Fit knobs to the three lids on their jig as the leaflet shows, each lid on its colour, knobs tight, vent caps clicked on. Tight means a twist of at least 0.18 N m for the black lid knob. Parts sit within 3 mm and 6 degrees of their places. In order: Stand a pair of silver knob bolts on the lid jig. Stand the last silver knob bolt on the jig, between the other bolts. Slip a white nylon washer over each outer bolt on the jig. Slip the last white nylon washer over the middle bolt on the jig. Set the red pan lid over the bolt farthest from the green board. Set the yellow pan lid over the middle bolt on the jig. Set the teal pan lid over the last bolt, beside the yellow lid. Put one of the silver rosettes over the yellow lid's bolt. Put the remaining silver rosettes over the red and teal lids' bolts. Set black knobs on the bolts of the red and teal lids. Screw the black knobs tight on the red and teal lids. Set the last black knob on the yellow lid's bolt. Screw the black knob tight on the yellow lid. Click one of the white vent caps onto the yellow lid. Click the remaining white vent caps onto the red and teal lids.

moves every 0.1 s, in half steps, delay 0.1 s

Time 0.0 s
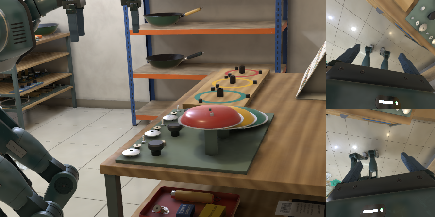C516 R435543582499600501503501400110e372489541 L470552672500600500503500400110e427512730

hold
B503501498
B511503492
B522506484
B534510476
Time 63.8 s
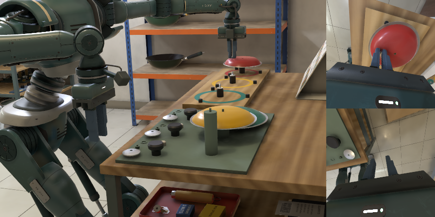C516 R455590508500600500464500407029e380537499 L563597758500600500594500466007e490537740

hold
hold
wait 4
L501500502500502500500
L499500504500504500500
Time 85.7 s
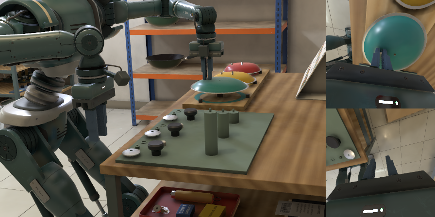C516 R455590508500600500464500407029e380537499 L529597666500600500594500465008e497536733

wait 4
L502502499500498500500
L504504499
L502506499500498500500
L500506500499498498500
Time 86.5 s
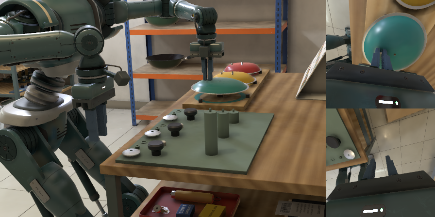C516 R455590508500600500464500407029e380537499 L530598666499600500594501467008e497536733

L500508500
L500510500
L502512499e504498499
L500514500e504498499
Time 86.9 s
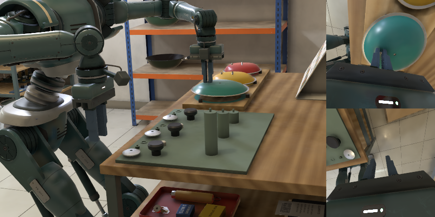C516 R455590508500600500464500407029e380537499 L530600666500600500594500467008e497536733

L500512500e501500498
L500512500
L500508500
L500506500
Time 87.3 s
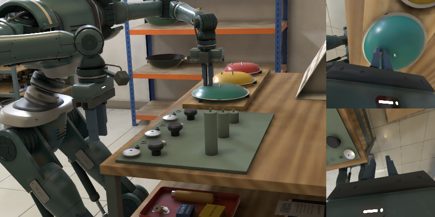C516 R455590508500600500464500407029e380538499 L530603666500600500594500467008e497537733

hold
hold
hold
L500502500501500502513
L500500500
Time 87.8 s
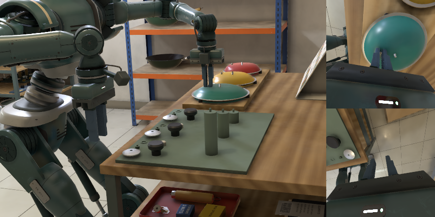C516 R455590508500600500464500407029e380538499 L530603666500600500594500467010e497537733

hold
hold
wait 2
L500494500
L500482500
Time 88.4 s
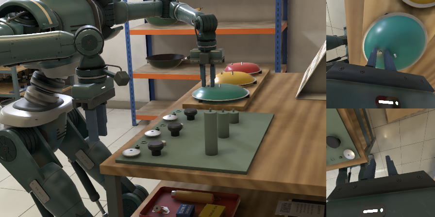C516 R455590508500600500464500407029e380538499 L530603666500600500594500467021e498537733

L495470489500506500500
L484464469500514500500
L470470442500528500500
L457486419500540500500
